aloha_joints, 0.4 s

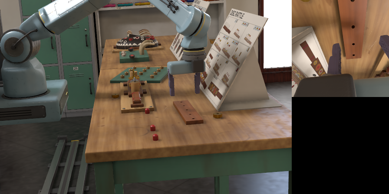R joints 9 57 -38 75 16 71 12, 609 -300 68, 0 0 -100, -99 -12 0, 64. Torso joints 505. Base. Camera 392 -1677 405, 5 97 -25, 100 -7 -6
[0.157, 0.994, -0.663, 1.302, 0.287, 1.245, 0.203, 0.89, 0.505, 0.000, 0.000, 0.000]

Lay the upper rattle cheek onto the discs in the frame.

[0.172, 1.042, -0.669, 1.262, 0.322, 1.234, 0.264, 0.89, 0.505, 0.000, 0.000, 0.000]
